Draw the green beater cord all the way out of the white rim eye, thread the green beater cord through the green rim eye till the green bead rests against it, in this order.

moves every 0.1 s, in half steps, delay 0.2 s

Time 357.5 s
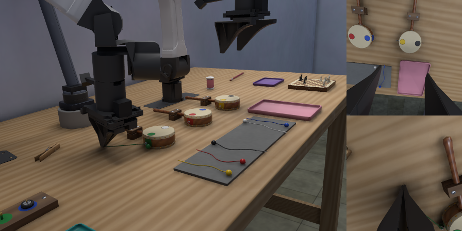C517 R458562412493599508571499570001 L536524466499600501567500574075

hold
hold
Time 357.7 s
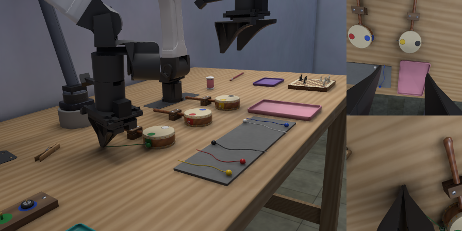C517 R458562412493599508571499570001 L536524466499600501567500574075

hold
hold
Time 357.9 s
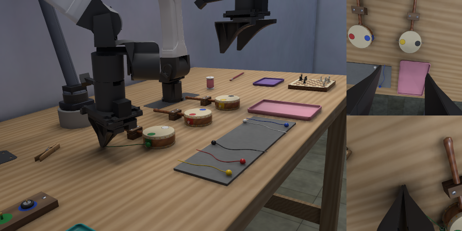C517 R458562412493599508571499570001 L536524466499600501567500574075

hold
hold
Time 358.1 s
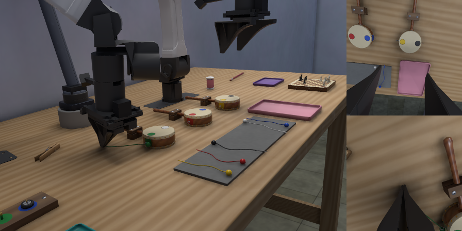C517 R458562412493599508571499570001 L536524466499600501567500574075

hold
hold
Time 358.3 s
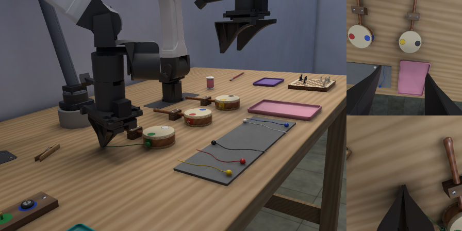C517 R458562412493599508571499570001 L536524466499600501567500574075

hold
hold
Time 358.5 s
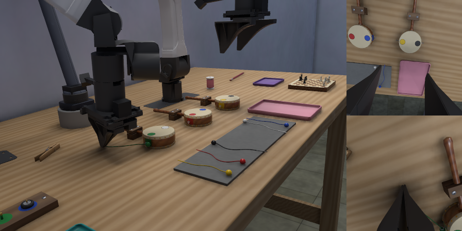C517 R458562412493599508571499570001 L536524466499600501567500574075

hold
hold
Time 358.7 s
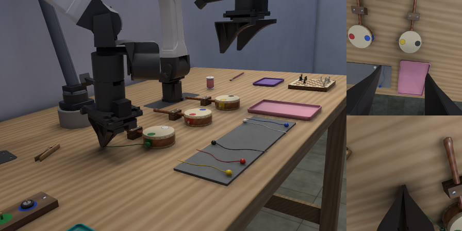C517 R458562412493599508571499570001 L536524466499600501567500574075

R498498501499500498513
hold
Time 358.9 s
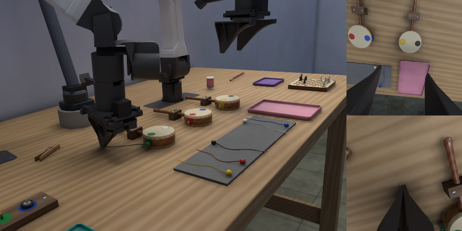C517 R458562412493599508571499570001 L536524466499600501567500574075

hold
hold
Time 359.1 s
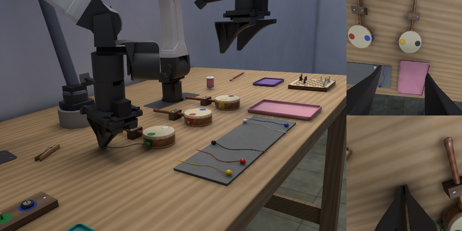C517 R458562412493599508572499570013 L536524466499600501567500574075

hold
R504482499
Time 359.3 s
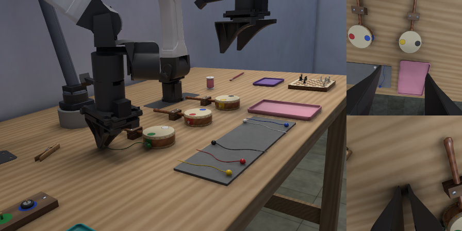C517 R458562412493599508572499570014 L536524466499600501567500574075

R512462492500500497526
R530448485502498496500
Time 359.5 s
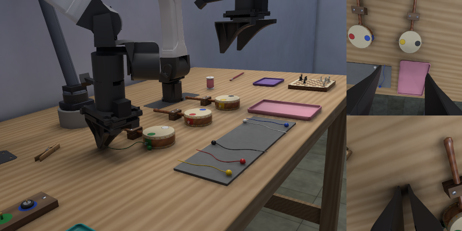C517 R458562412493599508572499570014 L536524466499600501567500574075

R547446478502496496500
R565446468503494497500
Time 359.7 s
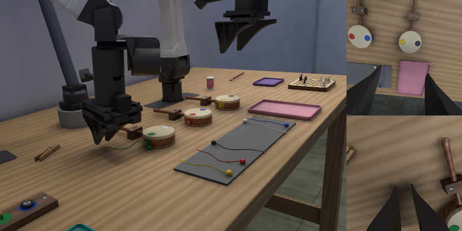C517 R459559411492599508571500570033 L536524466499600501567500574075

R580450461503492500500
R581456457504490502500
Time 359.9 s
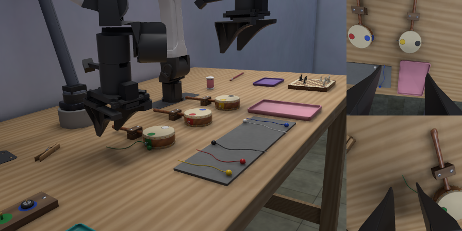C517 R462554409494599508571498571040 L536524466499600501567500574075

R573464462506490500500
R546478474
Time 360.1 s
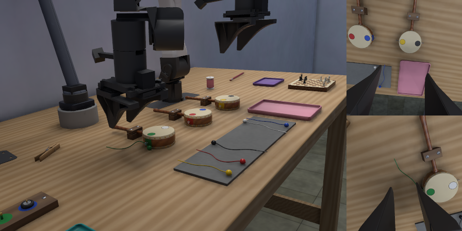C517 R472548404495599509568497573040 L536524466499600501567500574075

R521490487
hold
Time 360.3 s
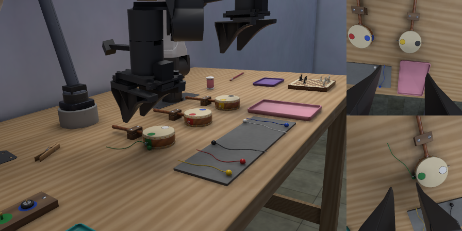C517 R479544401495599510565496576040 L536524466499600501567500574075

R504502499
hold
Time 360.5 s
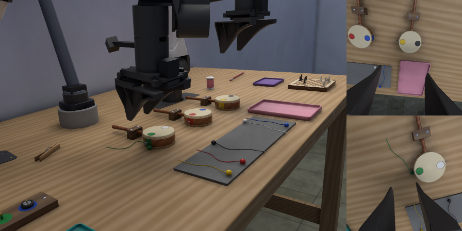C517 R480543400494599510565496576040 L536524466499600501567500574075

hold
hold
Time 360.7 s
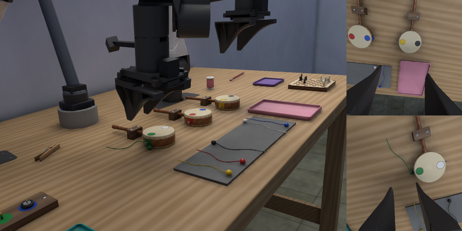C517 R480544400494599510565496576040 L536524466499600501567500574075

hold
hold
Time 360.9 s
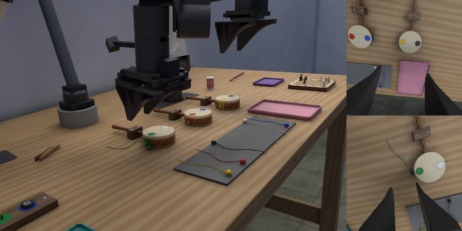C517 R480544400494599510565496576040 L536524466499600501567500574075

hold
hold
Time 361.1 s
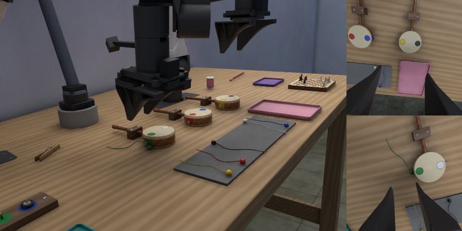C517 R480544400494599510565496576040 L536524466499600501567500574075

hold
hold
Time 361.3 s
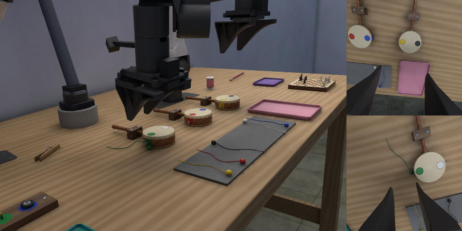C517 R480544400494599510565496576040 L536524466499600501567500574075

hold
hold
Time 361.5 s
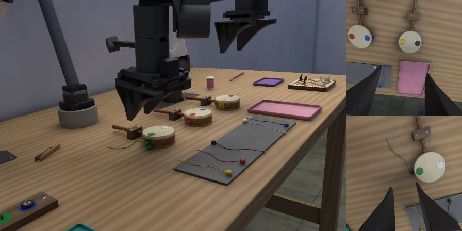C517 R480544400494599510565496576040 L536524466499600501567500574075

hold
hold
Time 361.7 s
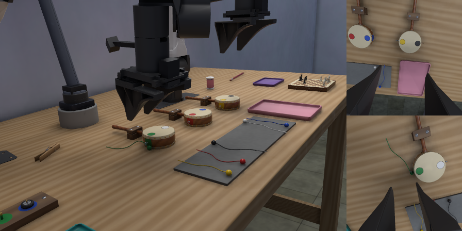C517 R480544400494599510565496576040 L536524466499600501567500574075

hold
hold
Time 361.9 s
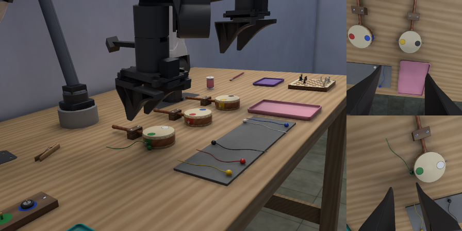C517 R480544400494599510565496576040 L536524466499600501567500574075

hold
hold
